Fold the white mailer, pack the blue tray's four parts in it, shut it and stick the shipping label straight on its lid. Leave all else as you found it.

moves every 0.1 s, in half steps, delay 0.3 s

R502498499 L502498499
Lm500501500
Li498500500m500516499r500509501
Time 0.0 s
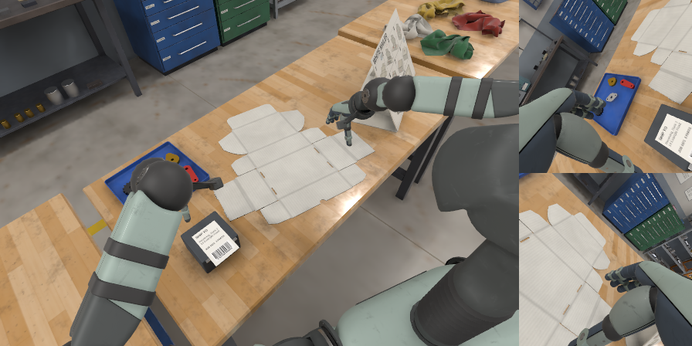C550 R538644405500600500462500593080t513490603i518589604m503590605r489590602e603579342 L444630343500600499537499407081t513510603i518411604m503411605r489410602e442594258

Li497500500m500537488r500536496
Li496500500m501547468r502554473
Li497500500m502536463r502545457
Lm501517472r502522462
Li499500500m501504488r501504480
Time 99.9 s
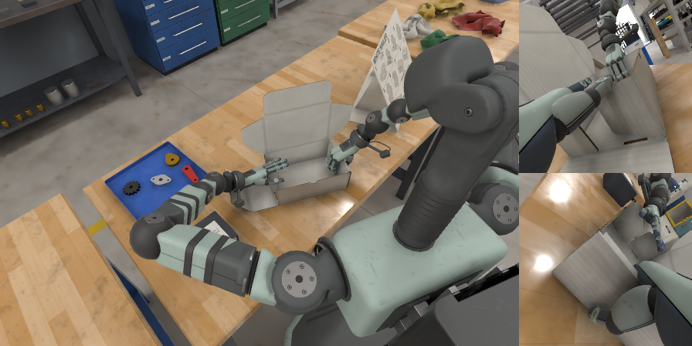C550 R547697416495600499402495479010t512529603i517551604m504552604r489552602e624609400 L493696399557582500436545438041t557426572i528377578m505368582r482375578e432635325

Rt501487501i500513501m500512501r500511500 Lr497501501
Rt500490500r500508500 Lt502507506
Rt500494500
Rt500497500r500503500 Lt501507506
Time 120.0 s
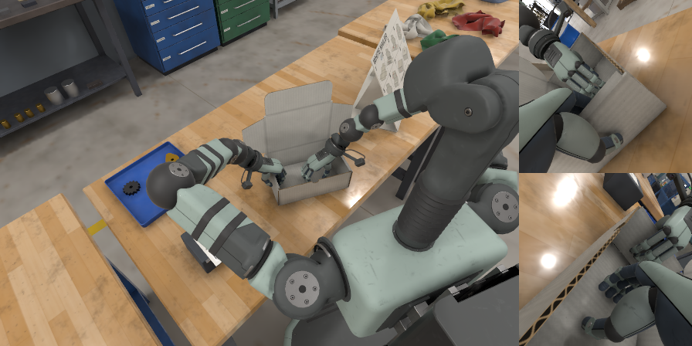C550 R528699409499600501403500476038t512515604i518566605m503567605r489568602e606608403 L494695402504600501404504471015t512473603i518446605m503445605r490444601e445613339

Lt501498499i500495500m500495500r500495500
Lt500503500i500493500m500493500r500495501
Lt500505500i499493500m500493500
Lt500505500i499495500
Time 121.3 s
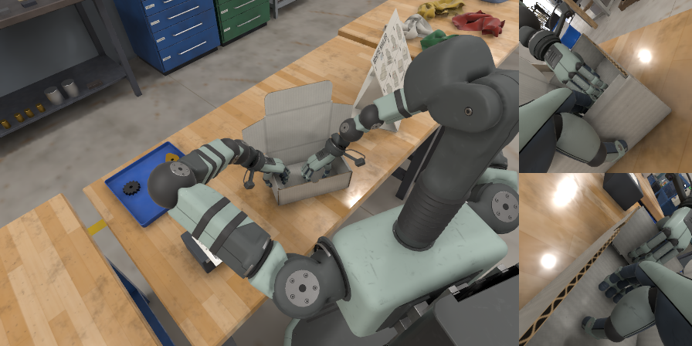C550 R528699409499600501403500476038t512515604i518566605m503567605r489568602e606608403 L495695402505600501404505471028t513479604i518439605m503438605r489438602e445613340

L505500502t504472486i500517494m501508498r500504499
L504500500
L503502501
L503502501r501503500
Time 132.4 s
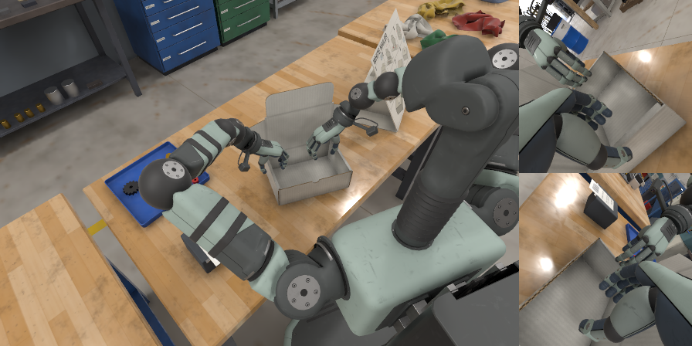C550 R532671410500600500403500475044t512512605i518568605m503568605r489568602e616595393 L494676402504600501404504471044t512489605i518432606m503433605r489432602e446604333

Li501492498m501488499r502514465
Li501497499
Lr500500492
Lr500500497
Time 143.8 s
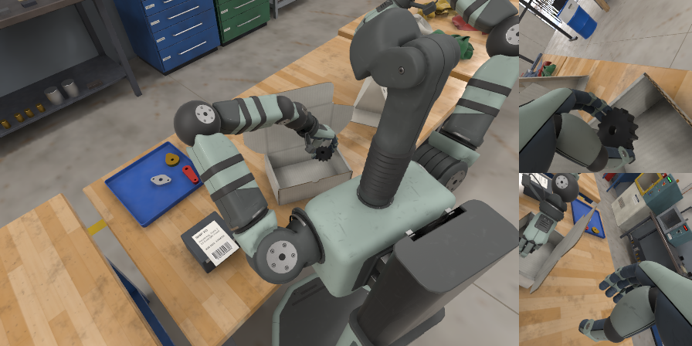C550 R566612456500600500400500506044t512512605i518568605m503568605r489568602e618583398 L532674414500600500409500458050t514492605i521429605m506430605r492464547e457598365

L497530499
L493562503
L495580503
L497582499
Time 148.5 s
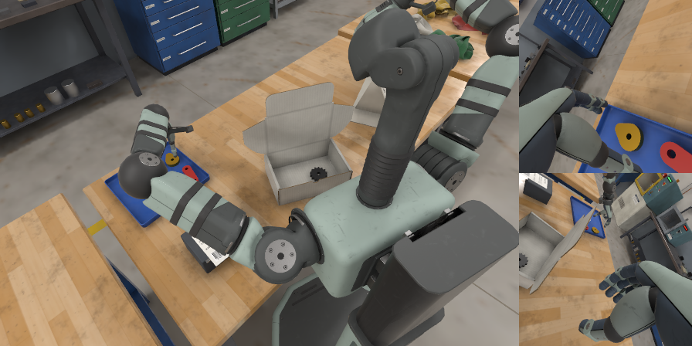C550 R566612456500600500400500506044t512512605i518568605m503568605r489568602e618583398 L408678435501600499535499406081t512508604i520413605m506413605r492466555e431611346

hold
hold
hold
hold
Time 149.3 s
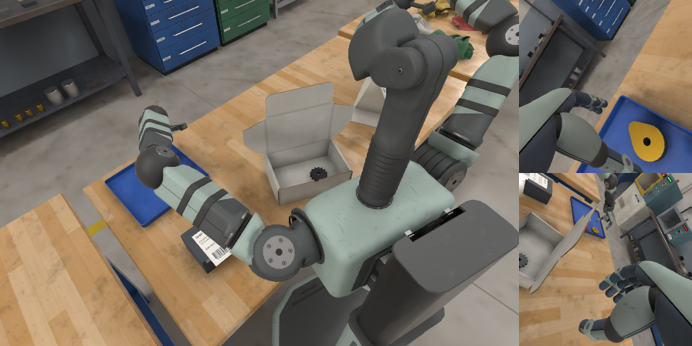C550 R566612456500600500400500506044t512512605i518568605m503568605r489568602e618583398 L400683440500600500548500412081t512508604i520413605m506413605r492466555e434617354

L502534499502502499500
L501530497
L501516497
L501504497
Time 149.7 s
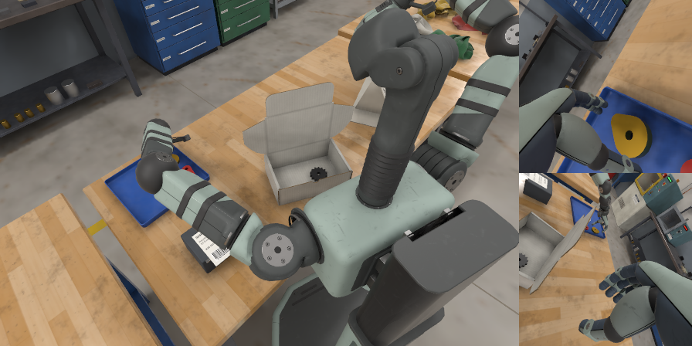C550 R566612456500600500400500506044t512512605i518568605m503568605r489568602e618583398 L400695440500600500546500411080t513507604i520414605m506414605r492466555e432622355

hold
hold
hold
hold
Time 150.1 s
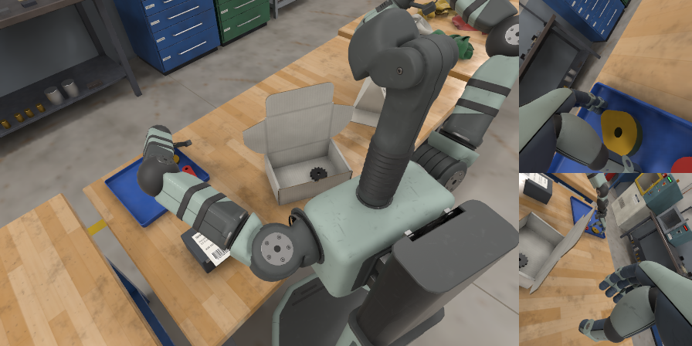C550 R566612456500600500400500506044t512512605i518568605m503568605r489568602e618583398 L400700440500600500545500411080t512507604i520414605m506414605r492466555e432624355

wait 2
L504498498t500495500i500504500m500503500
L506498499t500491500i500508500m500506500
Lt500489500i500510500m500509500
Lt500489500i500510500m500511500
L502498499t500489500i500510500m500511500
Lt500497500i500501500m500501500
Lt501488500i499503500m500502499
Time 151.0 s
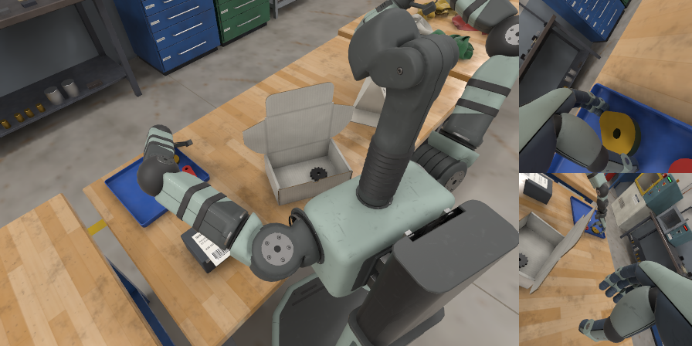C550 R566612456500600500400500506044t512512605i518568605m503568605r489568602e618583398 L401700440500600500545500411066t513499604i520422605m506419605r492466555e432624355

Lt501479499i499506500m500506499r500500497
L501498497t501474497i499510500m500511499
Lt501477497i499511500
Lt501477497i499512500m500513499r500500498
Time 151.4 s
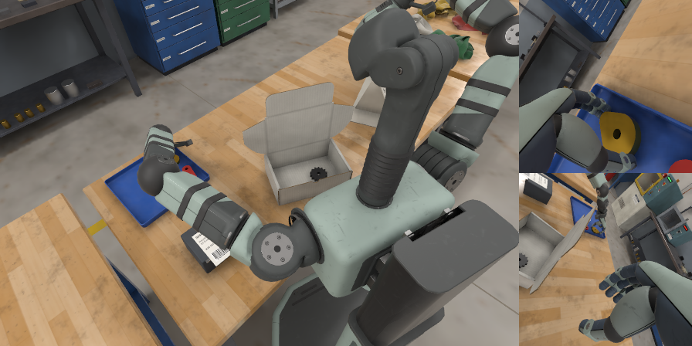C550 R566612456500600500400500506044t512512605i518568605m503568605r489568602e618583398 L401700440501600500545500411060t513497604i520425605m505423605r492466555e432624355

Lr500500498
L501494497r500500498
L501480497
L501458497r500500498
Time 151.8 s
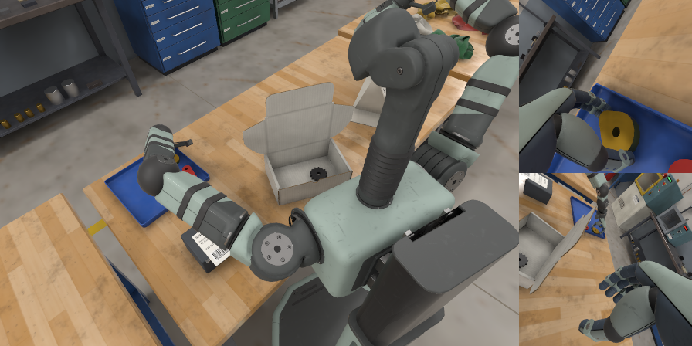C550 R566612456500600500400500506044t512512605i518568605m503568605r489568602e618583398 L401700440501600500545500411057t513493604i521426605m505422605r492466551e432624355

L501432497
L505412496e508464494
L516400488500508500500r500499498e507454483
L531400476500518500500e504448467
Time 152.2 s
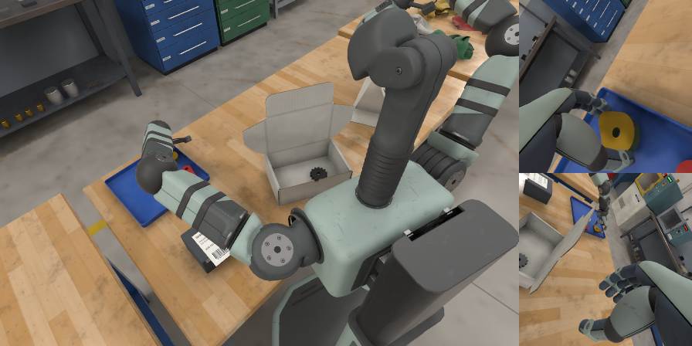C550 R566612456500600500400500506044t512512605i518568605m503568605r489568602e618583398 L401694440501600500545500411056t513493605i521427605m504422605r492466549e432622355

L559422456501534502500e490454438
L587450436500550500500e481466418
L599470425500558500500i497510500m502513499r500499500e478480413
L606482420500562500500e481492418
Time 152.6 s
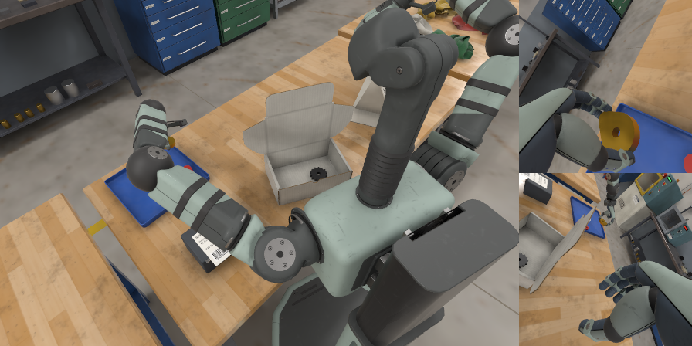C550 R566612456500600500400500506044t512512605i518568605m503568605r489568602e618583398 L406673437500600500536500407056t513493605i521427605m504422605r492465547e433611349

L607488422498562501500e486498429
L609488423497564499500
L607486424499564498500
L609488423500562500500
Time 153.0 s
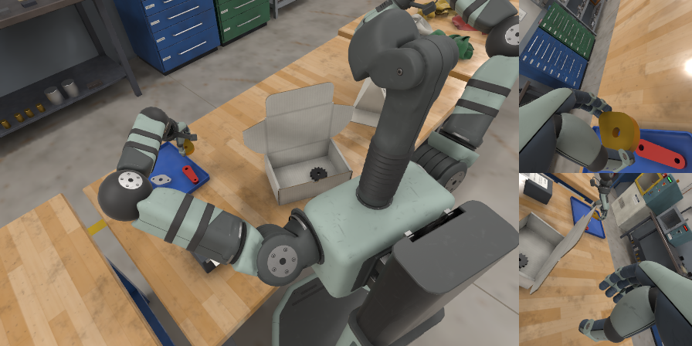C550 R566612456500600500400500506044t512512605i518568605m503568605r489568602e618583398 L428667420500600501492501400056t513493605i521427606m505422605r492464547e428606329

L612490428500560500500
L616492437499560498500
L623500461497554499500
L627508487497544499500e514480556
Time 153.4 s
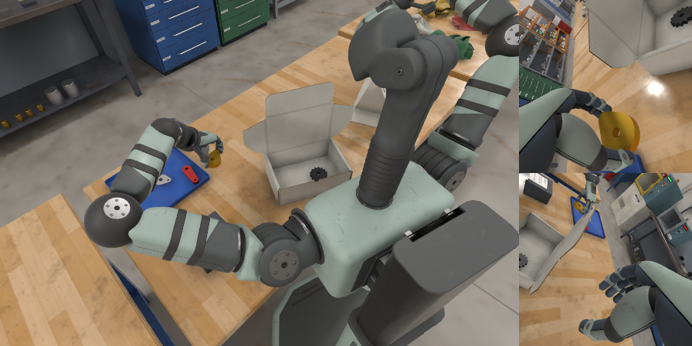C550 R566612456500600500400500506044t512512605i518568605m503568605r489568602e618583398 L452665404499600501447500415056t513493605i521427606m505422605r492464547e427606317

L629518513499534498500
L625522533500526500500
L623524543500522500500
L617524545501518497500
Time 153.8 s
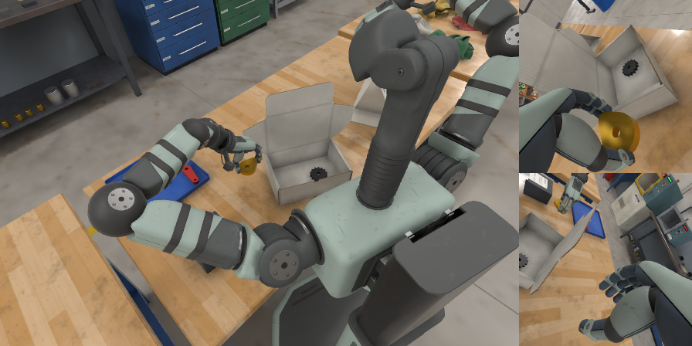C550 R566612456500600500400500506044t512512605i518568605m503568605r489568602e618583398 L479666398500600500419500441056t513493605i521427606m505422605r492464547e429603320

L601522538501514497500
L577516530501512497500e540506574
L541506516e521510543
L511500504
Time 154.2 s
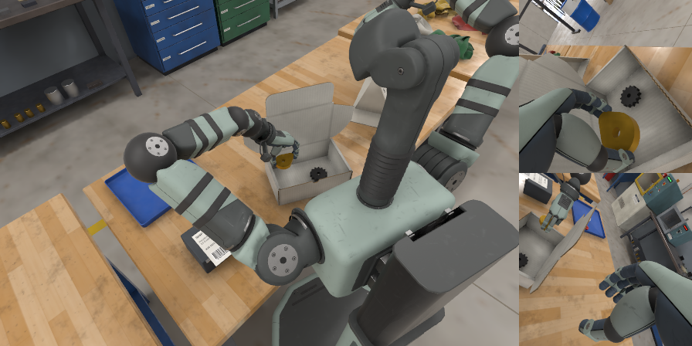C550 R566612456500600500400500506044t512512605i518568605m503568605r489568602e618583398 L505671407500600500411499454056t513493605i521427606m505422605r492464547e439598343

L498498496500500500500
L498498496
hold
hold
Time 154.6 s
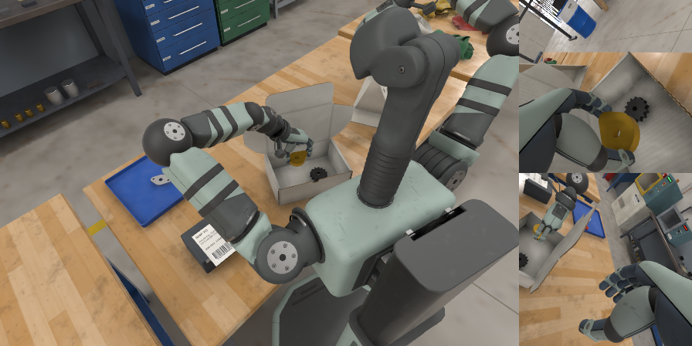C550 R566612456500600500400500506044t512512605i518568605m503568605r489568602e618583398 L512673410500600500409500458056t513493605i521427606m505422605r492464547e444598353

hold
L496498497
hold
hold
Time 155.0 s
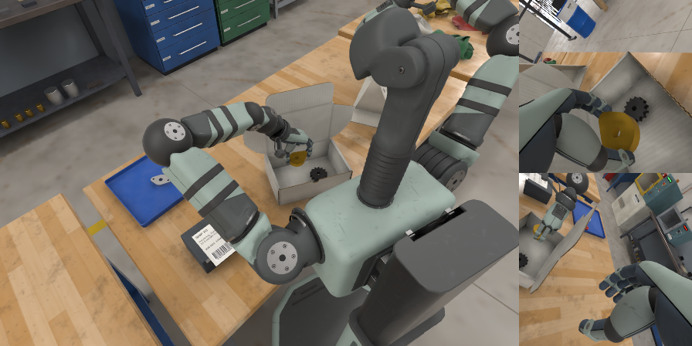C550 R566612456500600500400500506044t512512605i518568605m503568605r489568602e618583398 L512673410500600500409500458056t513493605i521427606m505422605r492464547e444598353

L499498498
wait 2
L501530497
L501566497t500478497i497511499m503514498
L501584497
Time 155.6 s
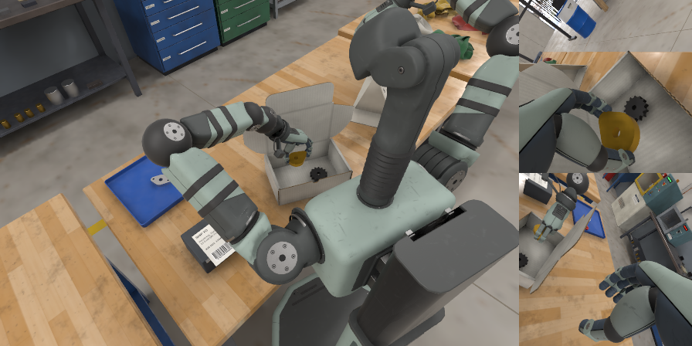C550 R566612456500600500400500506044t512512605i518568605m503568605r489568602e618583398 L512673410500600500409500458056t513493605i521427606m505422605r492464547e444599353

L499584498
L501570497
L501552497
L499538498
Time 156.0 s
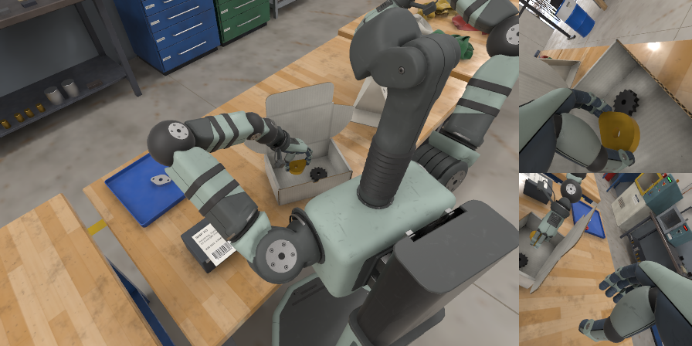C550 R566612456500600500400500506044t512512605i518568605m503568605r489568602e618583398 L512686410500600499409500458056t512494604i521427605m506422605r492464547e444604359

L499526498t502477497m501513499e496524511
L498512496
hold
L498508496
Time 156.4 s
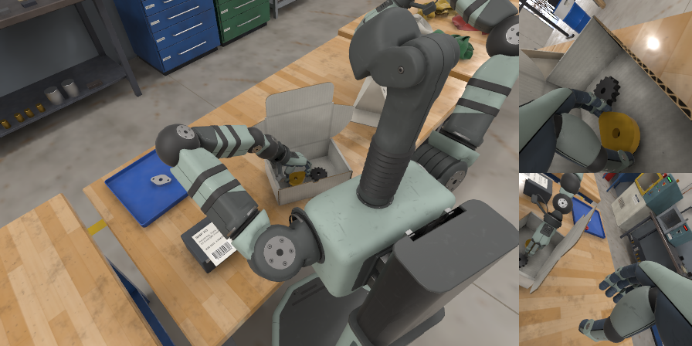C550 R566612456500600500400500506044t512512605i518568605m503568605r489568602e618583398 L513699410500600500409500458057t512494604i521427605m506422605r492464547e444611364

hold
Lt502482499i498507500m501509500
L498506496t501494500i499502500m501503500
L498502496t500501500i500499500m500499500
L498500496
L498494496t500501500i500499500m500499500
L498476496
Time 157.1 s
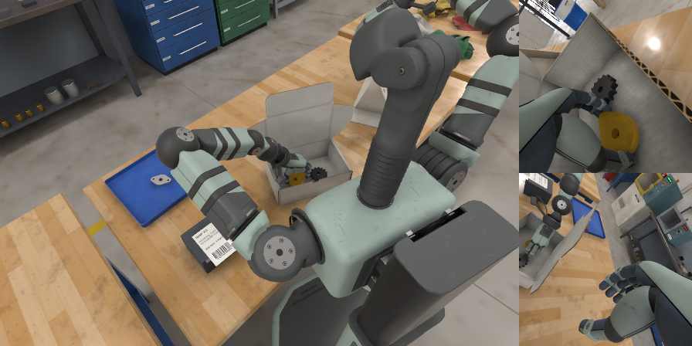C550 R566612456500600500400500506044t512512605i518568605m503568605r489568602e618583398 L513700410501600500409501458057t512495604i521427605m505423605r492464547e444613364

L498456496t500503500i500497500m500497500
L499434498t500507500i499493500m500494500r500501502
L500418496t501507500i499493500r500502505
L495404494500498500500t501504500m500497500r500502505
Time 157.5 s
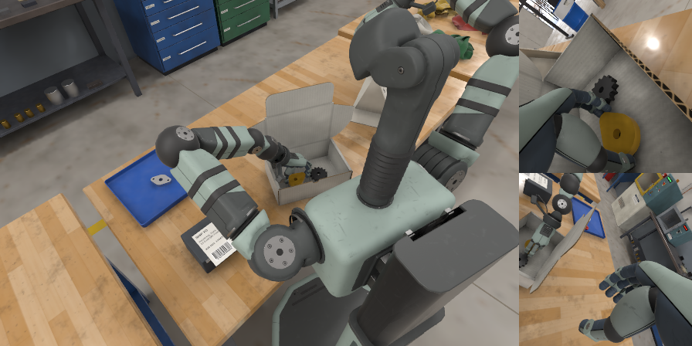C550 R566612456500600500400500506044t512512605i518568605m503568605r489568602e618583398 L512698410500600500409500458061t511497604i521426605m505421605r492464547e444611363

L484396490m500501500r500501505e492458446
L449414473500494500500m500502500r500500504e471474425
L411440454500488500500m500503500e449490400
L388462443500484500500e443506387
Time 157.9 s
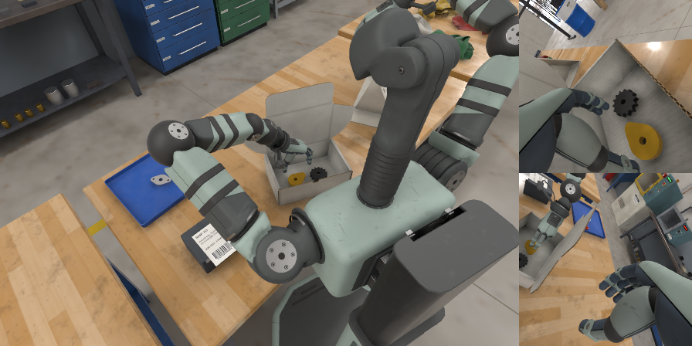C550 R566612456500600500400500506044t512512605i518568605m503568605r489568602e618583398 L512680410500600500409500458074t512503604i520419605m505415605r492466551e444601356

L381476442500482500500e447522386
L379484447500480500500
L376490455498474501500
L372500473498466501500
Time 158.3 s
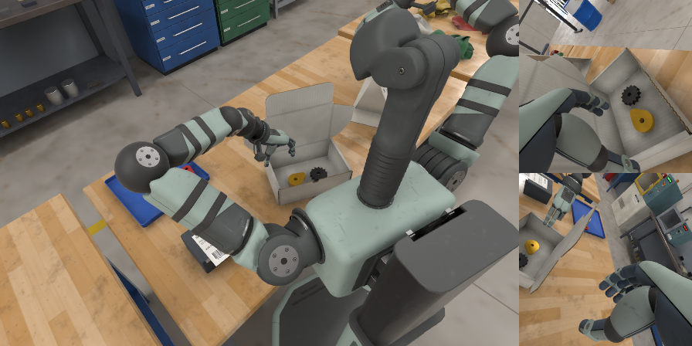C550 R566612456500600500400500506044t512512605i518568605m503568605r489568602e618583398 L495666402500600500413500450073t512503604i520418605m505418605r492466555e434598334

L369510496498456501500
L369522519498448501500
L374532534501442502500
L376536542501440502500
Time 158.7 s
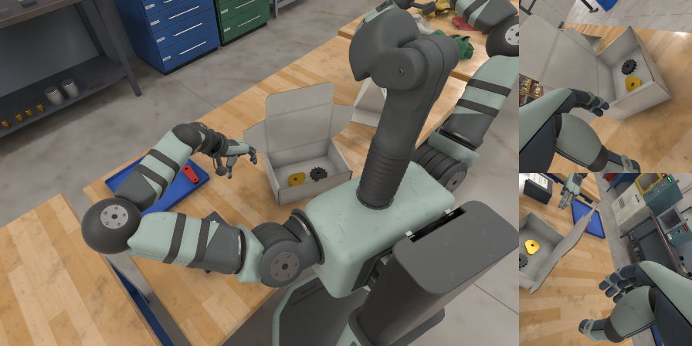C550 R566612456500600500400500506044t512512605i518568605m503568605r489568602e618583398 L468664393501600500425501434073t512503604i520418605m505418605r492466555e427607312

L378536546499438503500
L380536547499438503500e493510537
L380538547501438502500
L380538547501438502500
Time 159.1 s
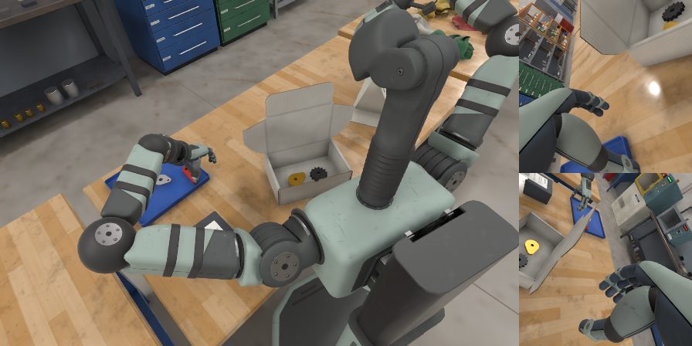C550 R566612456500600500400500506044t512512605i518568605m503568605r489568602e618583398 L439670399501600500459501409073t512503604i520418605m505418605r492466555e424612309

L385534547501440502500
L402530541501448502500
L426522531501460502500
L460512517501478502500
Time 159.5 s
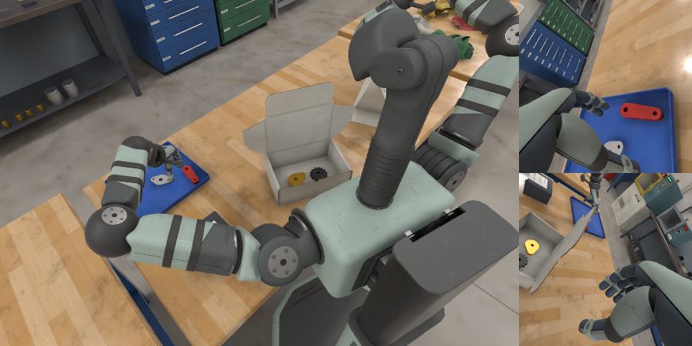C550 R566612456500600500400500506044t512512605i518568605m503568605r489568602e618583398 L412679409501600500505500400073t512503604i520418605m505418605r492466555e423614318

hold
L500498500
hold
hold
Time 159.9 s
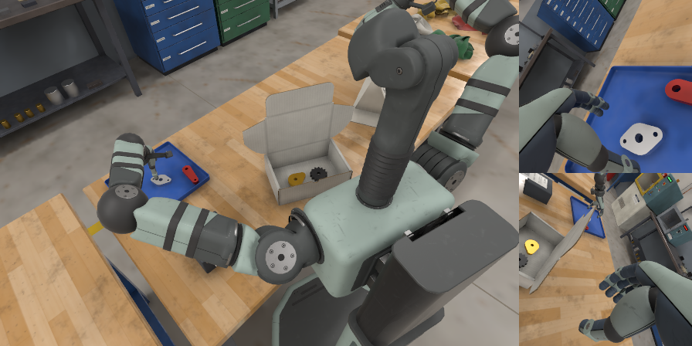C550 R566612456500600500400500506044t512512605i518568605m503568605r489568602e618583398 L396684416501600500534500406073t512503604i520418605m505418605r492466555e424615328

hold
hold
L504498498
hold
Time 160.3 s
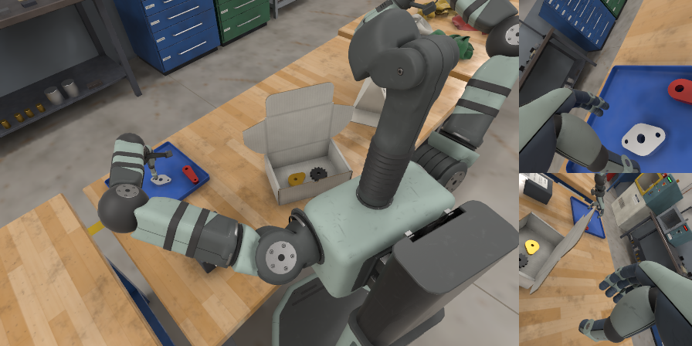C550 R566612456500600500400500506044t512512605i518568605m503568605r489568602e618583398 L396684416500600500535500406073t512503604i520418605m505418605r492466555e424615329

hold
hold
L504530498500502500500t500496500i500503500m500503500
L505558497500506500500t500490501i500505501m500504500
L504558498t500498500i500501500m500501500
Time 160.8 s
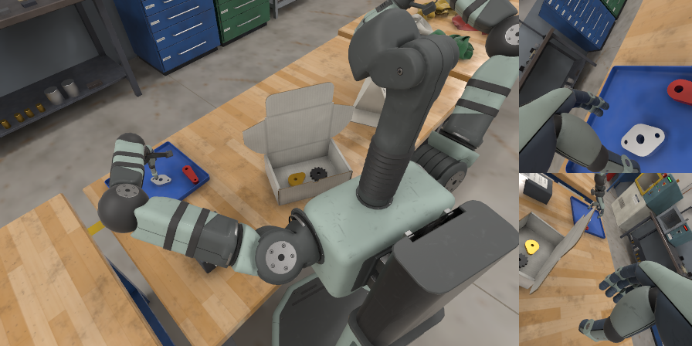C550 R566612456500600500400500506044t512512605i518568605m503568605r489568602e618583398 L396684416500600500534500406073t512503604i520418605m505418605r492466555e424615329

L502544499t500496500i500502500m500502500
L504536498t500502500i500500499m500501500
L501530497t500502500m500501500
L501516497i500499500
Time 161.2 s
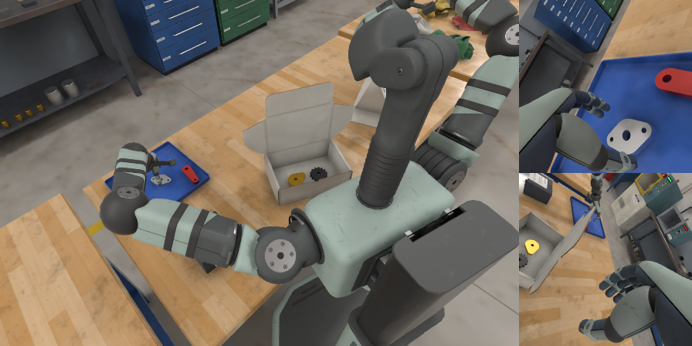C550 R566612456500600500400500506044t512512605i518568605m503568605r489568602e618583398 L396693416500600500532500405063t512497605i520422606m505421605r492466555e423619330

hold
hold
hold
Lt500499500i500502500m500502500
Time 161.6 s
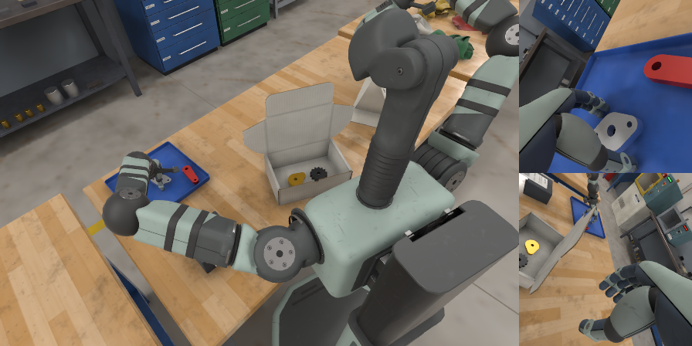C550 R566612456500600500400500506044t512512605i518568605m503568605r489568602e618583398 L396700416500600500532500405065t512499605i520422605m505422605r492466555e422622331

Lt500496500i500505500m500505500
Lt500492500i500509500m500509500
Lt500490500i500510500m500511500
Lt500490500i500511500m500512500
Lt500490500i500511500m500511500
Lt500490500i500511500m500511500
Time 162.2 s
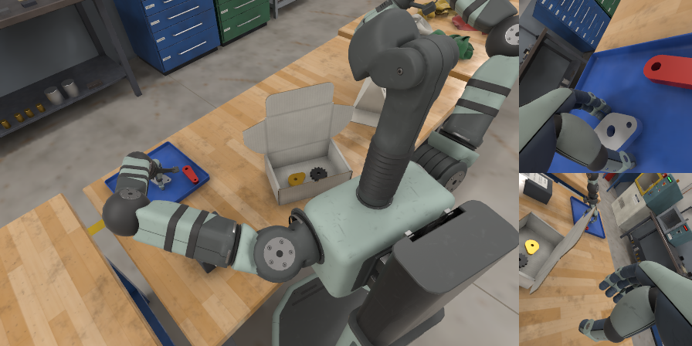C550 R566612456500600500400500506044t512512605i518568605m503568605r489568602e618583398 L397700416500600500532500405055t512495605i520428605m505428605r492466555e422622331

Lt501493499i500501499m500503499
Lt502477495i499507498m500508496r500500498
Lt503463489i498514496m499515494
L502496499t503462487i498517495m499518493r500500498
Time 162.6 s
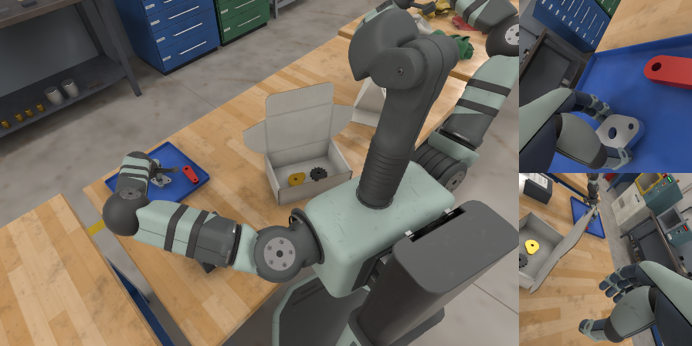C550 R566612456500600500400500506044t512512605i518568605m503568605r489568602e618583398 L397700416500600500532500405041t512491605i520438606m505437606r492466555e422622331

L500480500t503461486i498521495m499522493r500500498
L500458500r500500498
L502430499r500500498e505478491
L505410497500502500500i498521494r500500498
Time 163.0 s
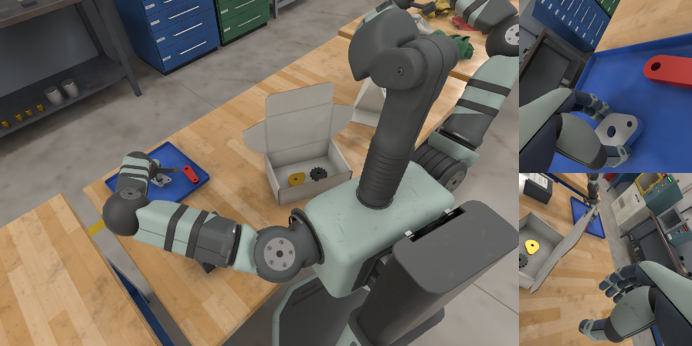C550 R566612456500600500400500506044t512512605i518568605m503568605r489568602e618583398 L397700416501600500532500405039t513487604i520436605m504436605r492466553e422622331

L521398492500508500500
L540396487500516500500r500500498
L574416478500530500500
L605440469500542500500r500500498
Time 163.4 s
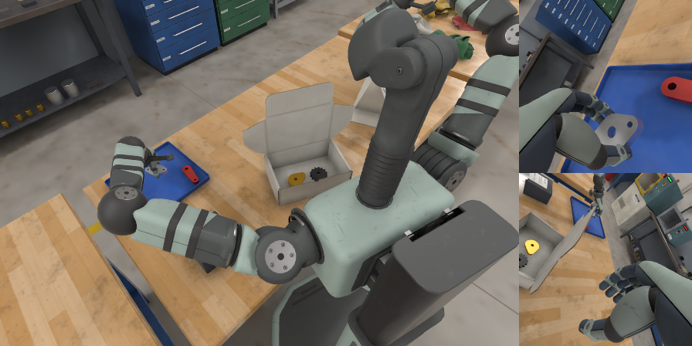C550 R566612456500600500400500506044t512512605i518568605m503568605r489568602e618583398 L397683416501600500531500405038t513488605i520437605m504436605r492466551e423617328

L620458464500548500500
L625466464500552500500
L629470464500552500500m501521492r500499499
L631470463500552500500e504494480
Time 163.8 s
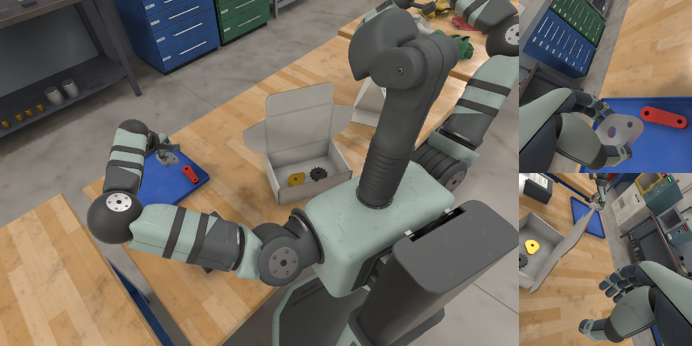C550 R566612456500600500400500506044t512512605i518568605m503568605r489568602e618583398 L415667411500600501506501400038t513488605i521437605m504436605r492466549e426609320

L629470464500552500500e505492491
L628470462499554498500e508486498
L629472464499552498500t503460485r499499499e511482508
L631474468500552500500
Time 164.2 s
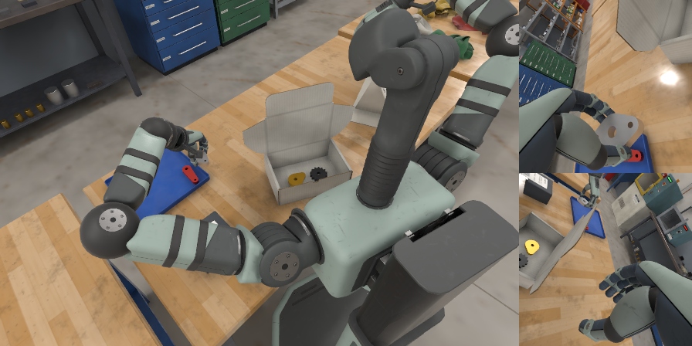C550 R566612456500600500400500506044t512512605i518568605m503568605r489568602e618583398 L443660403500600501467501406038t513488605i521438605m506436605r492465547e427607312

L632484479500548500500
L634498493499544498500
L634516511499536498500
L629530529499528498500
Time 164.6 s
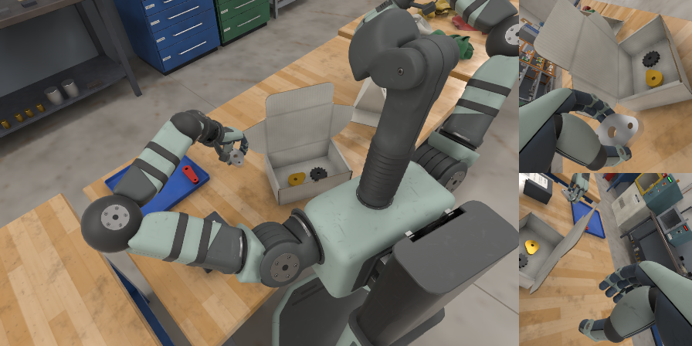C550 R566612456500600500400500506044t512512605i518568605m503568605r489568602e618583398 L472654396499600501433500426038t512488605i521438605m506436605r491464547e429602313

L622542541499522498500e547484620
L617550550499516498500
L615552553501514497500t505460485
L611552551501514497500
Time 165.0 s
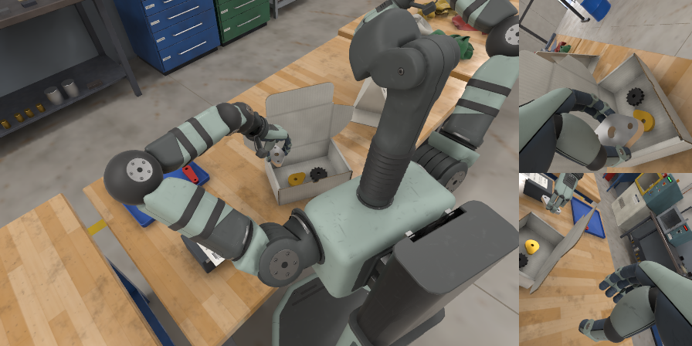C550 R566612456500600500400500506044t512512605i518568605m503568605r489568602e618583398 L500659400499600500416499445038t511488605i521438605m506436605r491464546e436594329

L596544542502512499500
L573534531502508499500
L541518516503504496500
L511504504
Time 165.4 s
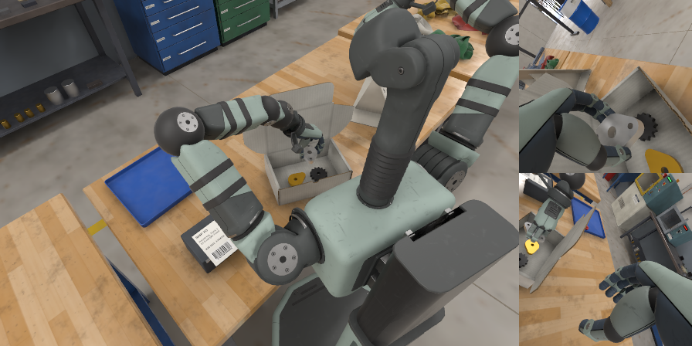C550 R566612456500600500400500506044t512512605i518568605m503568605r489568602e618583398 L524670411499600499411499455038t512488605i521438605m506436605r491464546e451594355

Lt506460485
L499498498500500500500
hold
hold
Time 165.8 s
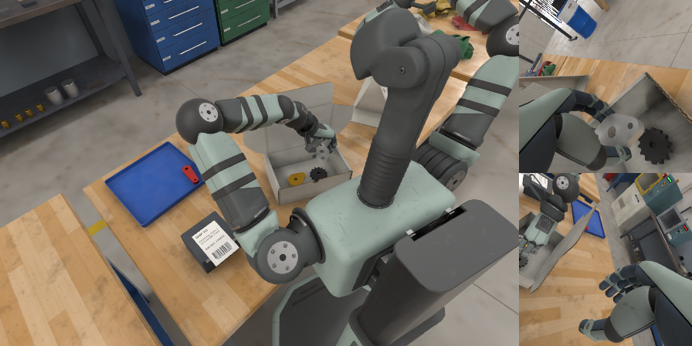C550 R566612456500600500400500506044t512512605i518568605m503568605r489568602e618583398 L532674414500600500409500458038t512488605i521438605m506436605r491464546e458596364

L499530498
L499560498e496538529
L499576498
L497576499
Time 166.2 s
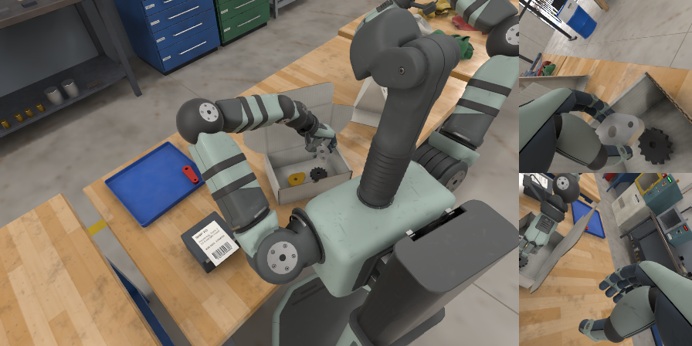C550 R567612456500600500400500506044t512512605i518568605m503568605r489568602e618583398 L532674415500600500409500458038t514488605i521438605m506436605r491464546e459596364

L499560498
L500542496
L500532496
L499524498
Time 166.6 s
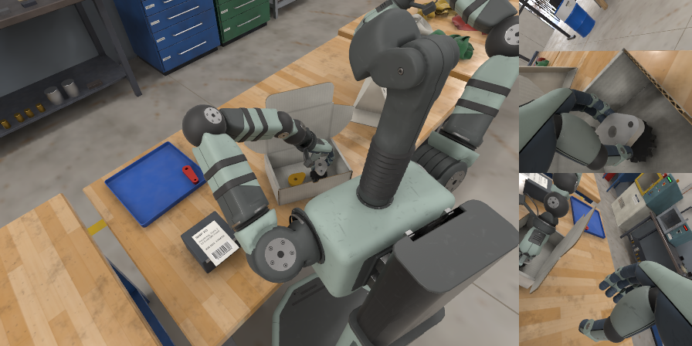C550 R566612456500600500400500506044t512512605i518568605m503568605r489568602e618583398 L532691414500600500409500458038t514488605i521438605m506436605r491464546e459605371

L497514499
hold
hold
hold
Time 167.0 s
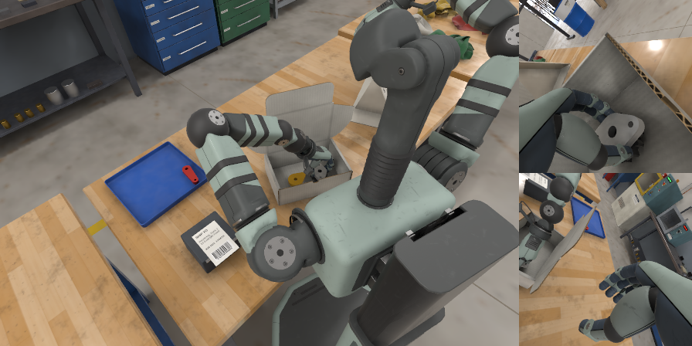C550 R566612456500600500400500506044t512512605i518568605m503568605r489568602e618583398 L532697414500600500409500458038t514488605i521438605m506437605r491464546e459610374

L498502496t502478496i498510498m499511497
L498500496t499500500i500500501m500501500
L497498499t500501500i500499500m500499500
L497494499
L498480496t500499500i500499500m500499500
L500462496t500500499i500499500m500499500
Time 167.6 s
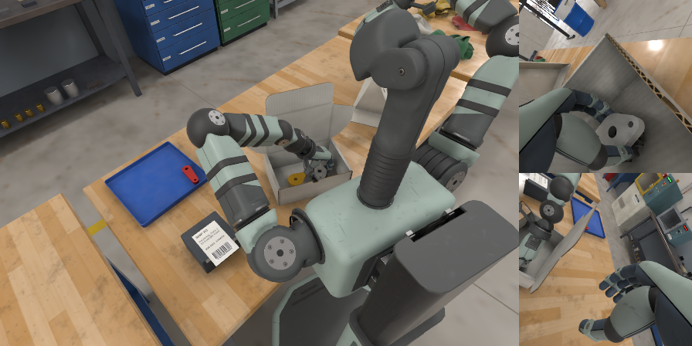C550 R566612456500600500400500506044t512512605i518568605m503568605r489568602e618583398 L532697414500600500409500458040t514489605i521437605m506436605r491464546e459609374

L500446496t500504500i500495500m500495500
L498432496t500505500i499493500m500493500r500501504
L496412495t499502500i499495500m499495500r501502506e491460467
L484404494t499499500i499498500m499499500r501502506
